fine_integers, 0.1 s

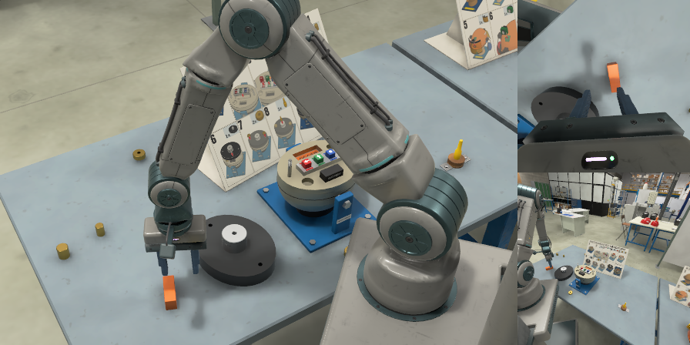R 479 -1 72, -1 -1 -100, 93 36 -1, 48. Base. Camera 82 771 1079, 22 -71 -66, -95 -30 1
47879,-112,7210,-17709,-25939,220,4787,0,0,0

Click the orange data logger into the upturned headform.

49315,1685,6111,-16843,-26588,103,4787,7,-1,0
